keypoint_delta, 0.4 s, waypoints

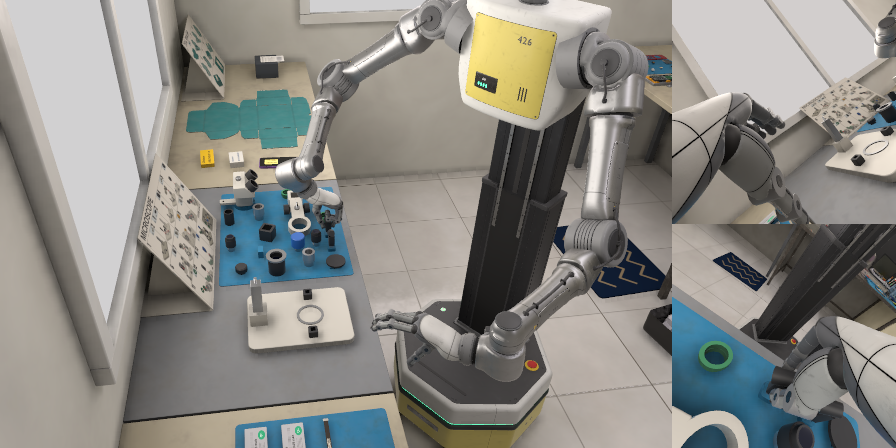R -16 1093 1494, 1 100 1, 99 -1 15, 4, tips 16 35 134, 18 64 135, 7 47 76, -11 44 67. L 139 964 893, -69 67 27, 62 74 -25, 104, tips 9 10 133, 25 -112 135, 6 -113 135, -11 -113 131. Base. Camera 1891, 0 59 81, 100 -1 0

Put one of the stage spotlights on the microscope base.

R499491500504500500496500499t501518494i502485494m500500496r500501496 L500500500t500500500m500500500 B500500500
